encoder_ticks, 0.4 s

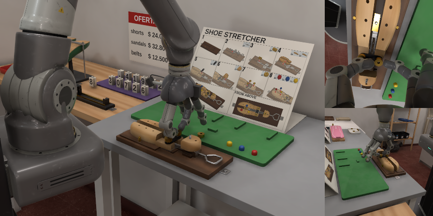R joints -31 17 -27 131 3 40 -39, 451 45 53, 0 0 -100, 92 40 0, 21, tips 0 -23 158, 30 107 169, 0 21 160, -30 107 170. Torso joints 745. Camera -159 -745 547, 53 75 -39, 82 -57 1
1694,2240,1745,3534,2079,2509,1600,21,0,-23,158,30,107,169,0,21,160,-30,107,170,745

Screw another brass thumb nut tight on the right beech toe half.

1769,2232,1827,3534,2038,2502,1298,11,0,-19,158,30,125,157,0,16,160,-30,125,157,745
